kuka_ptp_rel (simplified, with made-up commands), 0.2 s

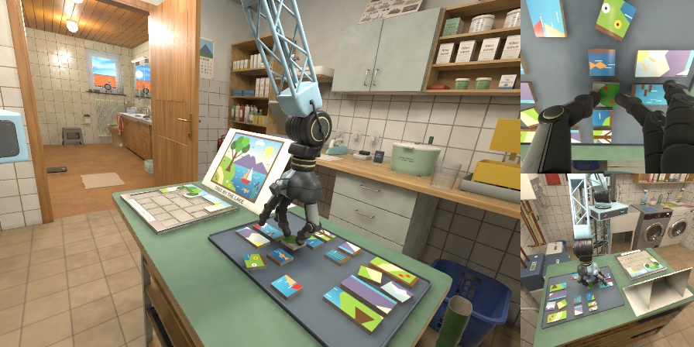R joints 49 52 11 98 -17 32 -97, 581 -455 56, 0 0 -100, 36 93 0, 23, tips 0 -24 176, 30 99 175, 0 23 179, -30 97 175. Torso joints 621. Base. Camera 29 -651 363, 84 48 -26, 51 -86 8

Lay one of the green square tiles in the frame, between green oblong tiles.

PTP_REL {A1 -2.83, A2 -2.47, A3 -1.49, A4 4.14, A5 1.99, A6 -2.12, A7 6.24}
GRIP(8.8)
SET_ring({ring_x 0.0, ring_y -2.3, ring_z 0.9})
